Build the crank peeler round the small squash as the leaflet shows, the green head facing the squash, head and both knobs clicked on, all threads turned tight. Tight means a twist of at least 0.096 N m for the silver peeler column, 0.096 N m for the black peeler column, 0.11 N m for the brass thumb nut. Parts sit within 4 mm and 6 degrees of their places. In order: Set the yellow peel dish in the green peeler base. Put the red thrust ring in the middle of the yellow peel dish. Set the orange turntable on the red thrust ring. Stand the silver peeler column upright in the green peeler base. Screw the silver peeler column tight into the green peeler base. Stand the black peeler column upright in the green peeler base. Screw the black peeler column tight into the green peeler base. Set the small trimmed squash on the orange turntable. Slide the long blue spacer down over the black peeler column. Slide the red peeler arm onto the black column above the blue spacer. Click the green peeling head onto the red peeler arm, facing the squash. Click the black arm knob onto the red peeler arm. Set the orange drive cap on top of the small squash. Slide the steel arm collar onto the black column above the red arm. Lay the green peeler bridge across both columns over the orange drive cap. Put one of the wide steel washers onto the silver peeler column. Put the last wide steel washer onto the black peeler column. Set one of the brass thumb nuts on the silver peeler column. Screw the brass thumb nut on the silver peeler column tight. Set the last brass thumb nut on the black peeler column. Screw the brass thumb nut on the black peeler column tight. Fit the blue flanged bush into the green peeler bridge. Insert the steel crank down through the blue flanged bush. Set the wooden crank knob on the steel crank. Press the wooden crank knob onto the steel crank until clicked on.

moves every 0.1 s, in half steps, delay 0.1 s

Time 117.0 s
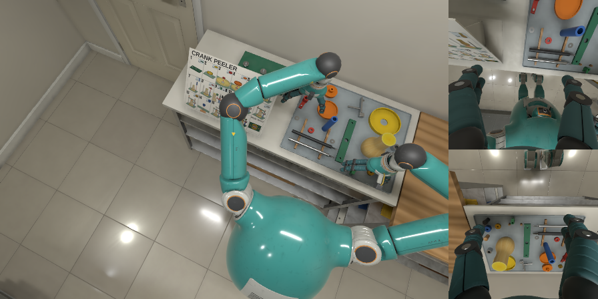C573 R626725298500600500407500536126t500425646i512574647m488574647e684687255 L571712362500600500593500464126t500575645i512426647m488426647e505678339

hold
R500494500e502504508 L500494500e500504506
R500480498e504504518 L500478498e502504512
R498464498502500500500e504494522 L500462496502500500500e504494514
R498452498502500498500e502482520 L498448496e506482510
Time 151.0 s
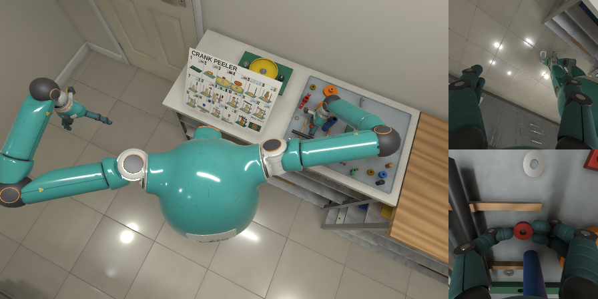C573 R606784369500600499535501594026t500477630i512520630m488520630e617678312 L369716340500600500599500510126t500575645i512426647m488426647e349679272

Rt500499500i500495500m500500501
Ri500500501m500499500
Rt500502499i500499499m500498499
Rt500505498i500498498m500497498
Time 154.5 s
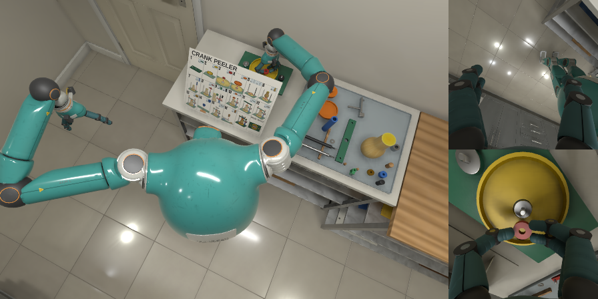C573 R550773439500600499592501538022t500478630i512516631m488517631e585701375 L369716340500600500599500510126t500575645i512426647m488426647e349679272

R496502516498500506500
R490504530496500510500
R490508526498500508500
R496508516498500506500
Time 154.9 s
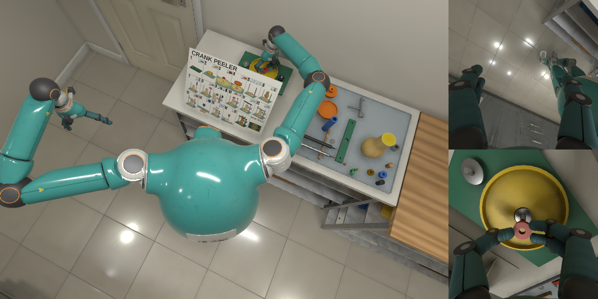C573 R549773443495600497592506538022t500478630i512516631m488517631e583702377 L369716340500600500599500510126t500575645i512426647m488426647e349679272

R500506508
hold
hold
hold
hold
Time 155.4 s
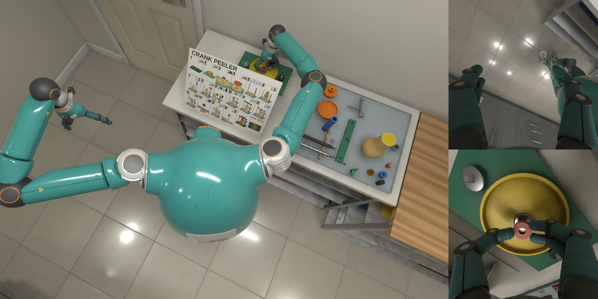C573 R548775444493600497592508538022t500478630i512516631m488517631e580704378 L369716340500600500600500510126t500575645i512426647m488426647e349679272

R500502500
R498504502
R498506502
R500506500m500496499
R500508500
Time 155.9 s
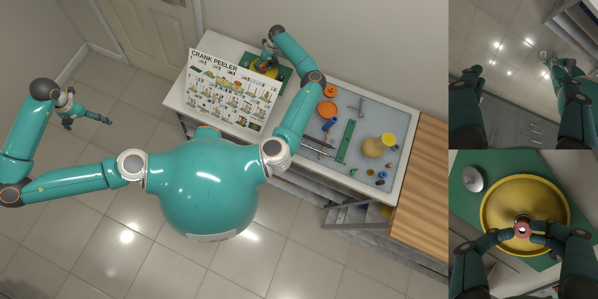C573 R548775445493600497592508538021t500478630i512516631m488517630e580705378 L369716340500600500599500510126t500575645i512426647m488426647e349679272

R500510500
R500512500
R500512500
R500510500
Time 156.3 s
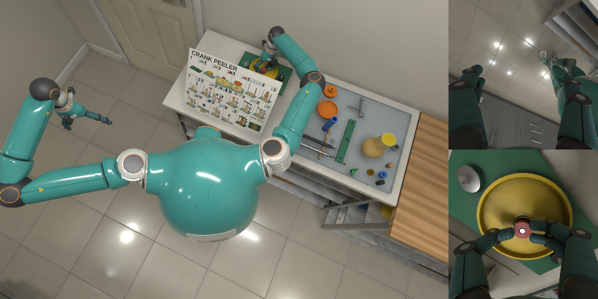C573 R548777445493600497592508538021t500478630i512516631m488517631e580706379 L369716340500600500600500510126t500575645i512426647m488426647e349679272

R500510500
R500510500
R500508500
R500500500t500506497i500494497
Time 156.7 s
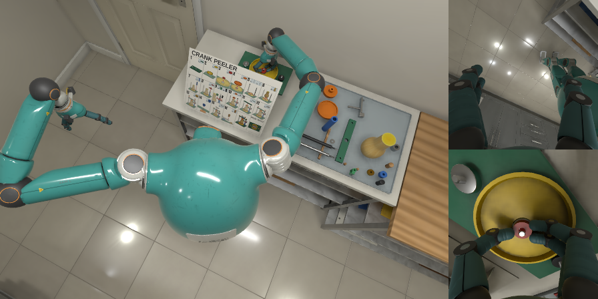C573 R548779445493600497592508538021t500478629i512517631m488517631e580707379 L369716340500600500599500510126t500575645i512426647m488426647e349679272

hold
hold
hold
hold
hold
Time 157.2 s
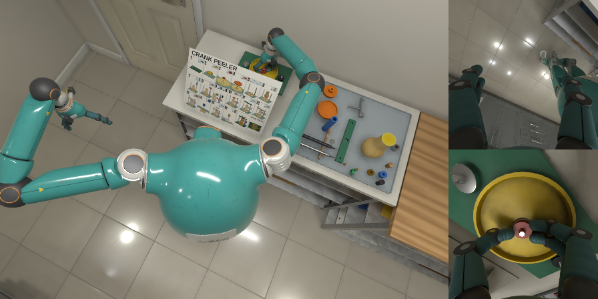C573 R548779445493600497592508538021t500478629i512517631m488517631e580707379 L369716340500600500600500510126t500575645i512426647m488426647e349679272

Rt500504498i500497498m500498499
Rt500501500i500499500m500499500
Rt500499500i500501500m500501500
Rt500497500i500503500m500503500
Rt500495500i500504500m500505500
Rt500492500i500509500m500510500
Ri500510500m500510500
hold
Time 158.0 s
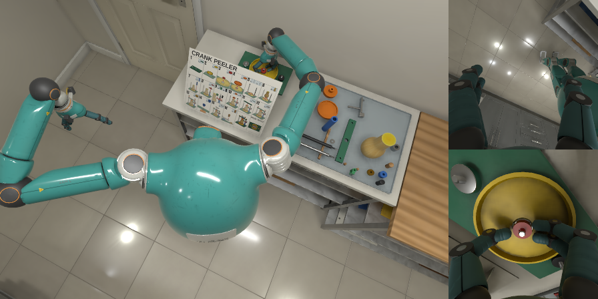C573 R548779445493600497592508538034t500472629i512523631m488523631e580707379 L369716340500600500599500510126t500575645i512426647m488426647e349679272

Rt500499500
hold
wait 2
R502492500
R502476500
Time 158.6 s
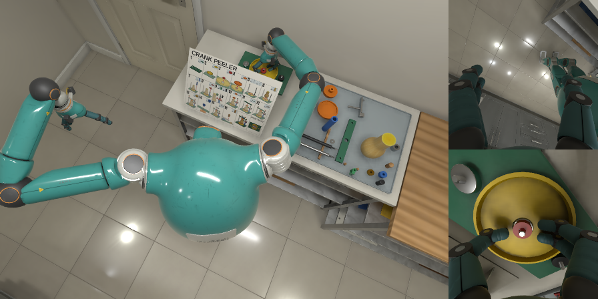C573 R548779445493600497592508538042t500470629i512529631m488529631e580707379 L369716340500600500599500510126t500575645i512426647m488426647e349679272

R502462500
R504458500
R504462500
R502472502
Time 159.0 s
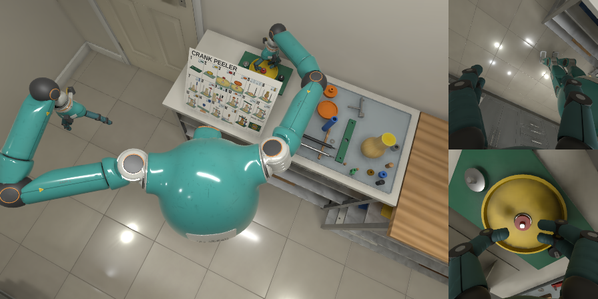C573 R549772445493600497592508538042t500470629i512529631m488529631e581703378 L369716340500600500599500510126t500575645i512426647m488426647e349679272

R500484500
R500492500
hold
hold
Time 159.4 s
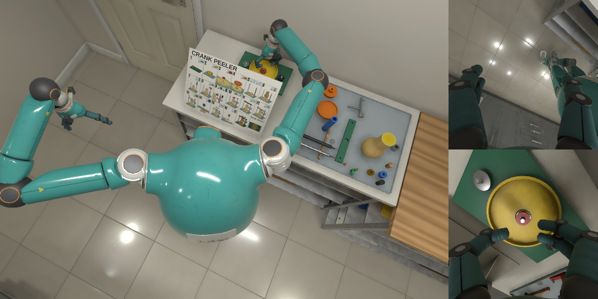C573 R549768445493600497592508538042t500470629i512529631m488529631e581702378 L369716340500600500599500510126t500575645i512426647m488426647e349679272

hold
Rt500499501i500501501m500501501
Rt500492509i500508508m500508508
Rt500476516i500524515m500524515
Rt500467515i500536514m500536514
Rt500468508i500532508m500532508
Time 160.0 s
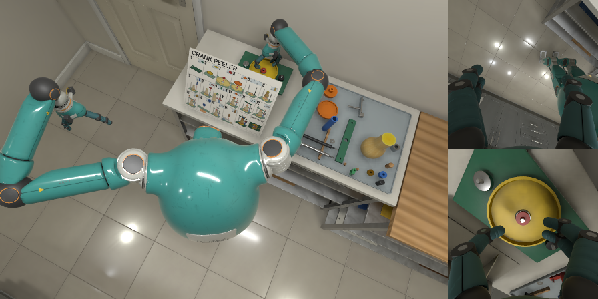C573 R549768445493600497592508538072t500455642i512544643m488544643e581702378 L369716340500600500600500510126t500575645i512426647m488426647e349679272

Rt500479501i500518502
Rt500487498i500510499m500511499
Ri500505499
Rt500497499
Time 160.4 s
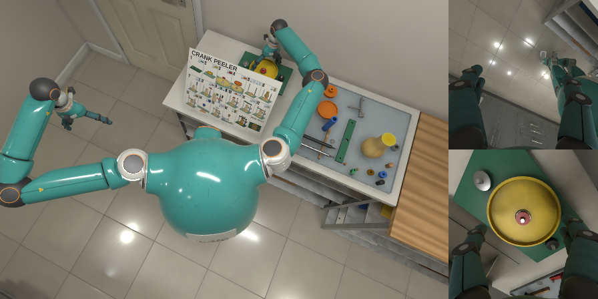C573 R549768445493600497592508538126t500426645i512572647m488573647e581702378 L369716340500600500599500510126t500575645i512426647m488426647e349679272

R502500498t500503500i500497500m500496500
R518498488502504500500t500506500i500495500m500495500
R540496474502508500500t500506500i500495500m500495500
R562494456500512498500t500502500i500499500m500499500
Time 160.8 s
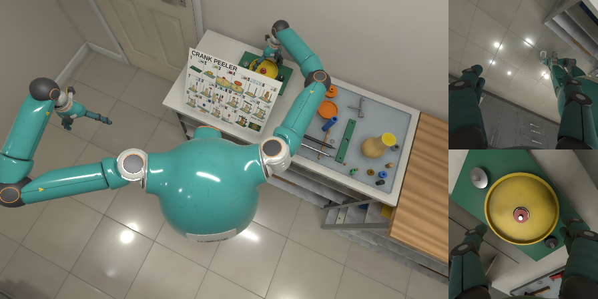C573 R552768443493600498593507536122t500430645i512569647m488569647e583701377 L369716340500600500600500510126t500575645i512426647m488426647e349679272

R578494444500516498500t500505502i500497501m500497501
R584496438500522498500t500500501i500499500m500499500e570474434
R586498436500528498500t500503501i500496501m500496501
R586498436500530498500t500506501i500494501m500494501
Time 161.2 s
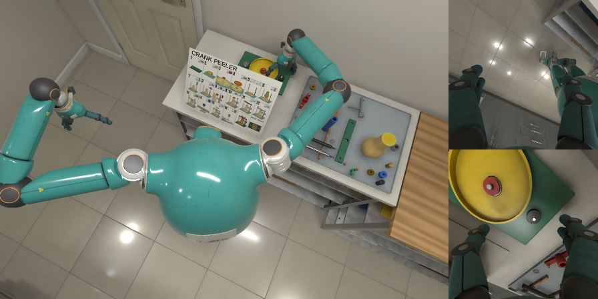C573 R568766431495600499597505523117t500433647i512566647m488567647e597697365 L369716340500600500599500510126t500575645i512426647m488426647e349679272

R588500438498528498500t500500499i500501500m500500499
R588500438498526498500t500497499i500503499m500502499
R586500438500524498500
R586500438500524498500
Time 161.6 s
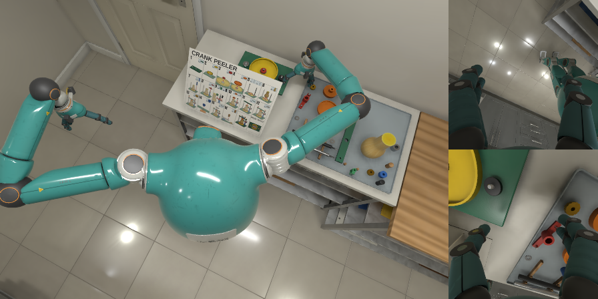C573 R588766417496600500600504502116t500433646i512566647m488566647e609692349 L369716340500600500599500510126t500575645i512426647m488426647e349679272

R588500438498524498500
R586500438498524498500
R584500440500524498500
R582500444500522496500
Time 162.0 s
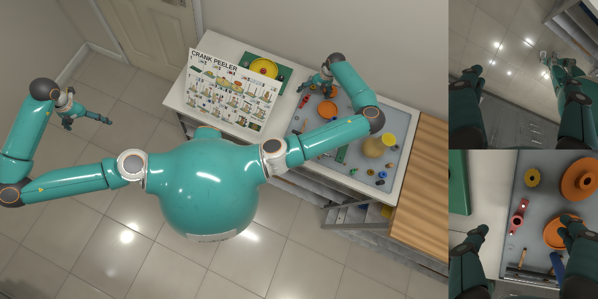C573 R607766404498600500599502484118t500432646i512567647m488567647e615687334 L369716340500600500599500510126t500575645i512426647m488426647e349679272

R574500448498520498500
R560500458498516498500
R548500466500514498500
R532500478500510498500
